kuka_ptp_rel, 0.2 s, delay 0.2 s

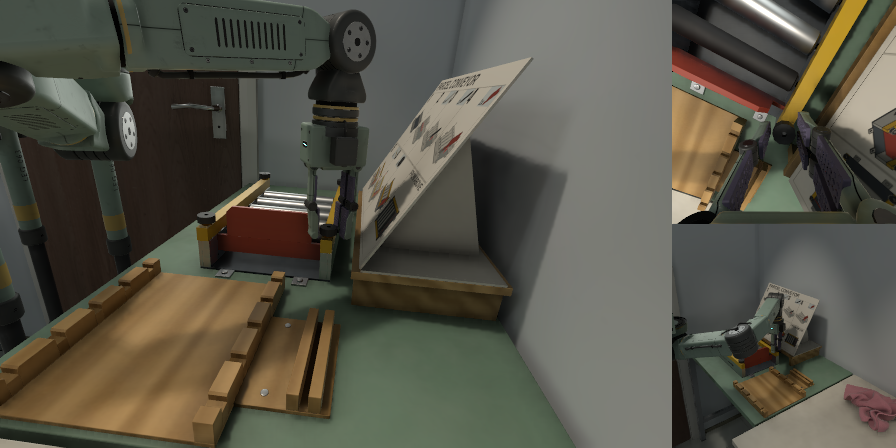R joints 68 106 -79 108 -71 95 -77, 674 -89 86, 0 0 -100, 87 49 0, 34. Torso joints 571. Base. Camera 734 -554 268, -10 93 -36, 99 13 7

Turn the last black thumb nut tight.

PTP_REL {A1 0.71, A2 0.75, A3 1.42, A4 0.62, A5 0.64, A6 0.34, A7 0.34}
